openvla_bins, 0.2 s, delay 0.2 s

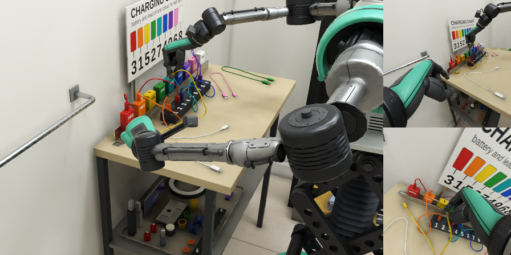R -67 -164 1434, -17 91 38, -87 -32 37, 0, tips -5 45 119, 19 41 122, 7 45 64, -10 43 57, -22 41 51. L -90 35 1100, 17 38 91, 52 75 -41, 15, tips 15 -26 124, 15 -68 125, 6 -43 74, -10 -40 66, -21 -39 59. Base. Camera 744, 4 -87 -50

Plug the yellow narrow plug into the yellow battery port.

140 142 119 155 136 115 0 128 126 129 127 131 129 127 127 132 128 127 131 128 127 131 128 128 128 128 128 128 40 128 128 128 128 128 128 128 128 128 128 128 128 128 128 128 128 128 128
